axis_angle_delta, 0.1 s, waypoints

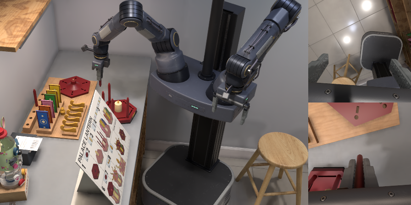R 261 -449 122, 2 -6 -100, -93 -36 0, 12. L 344 284 309, 0 0 -100, 0 -100 0, 110. Base. Camera 1508 696 1292, -66 -43 -62, -58 82 5

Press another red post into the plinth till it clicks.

right position: -1.4 7.8 -0.4; rotation: 0.19 0.87 0.46 0.3; gripper: 0.0
left position: 0.0 0.0 0.0; rotation: -0.48 -0.87 -0.08 0.1
base: 0.0 0.0 0.0
